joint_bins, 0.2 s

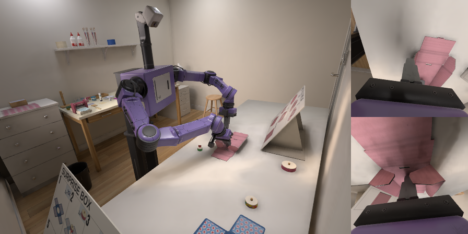R joints 51 37 108 99 -100 -63 -3, 523 -27 20, 26 50 -82, -95 27 -14, 0. L joints 76 41 90 100 -68 -90 -21, 485 112 57, -4 -17 -98, 96 -27 1, 0. Torso joints 750. Camera 666 -903 552, -43 82 -37, 90 43 -9

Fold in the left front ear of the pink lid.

128 128 128 128 128 128 128 1 128 128 128 127 128 128 127 1 128
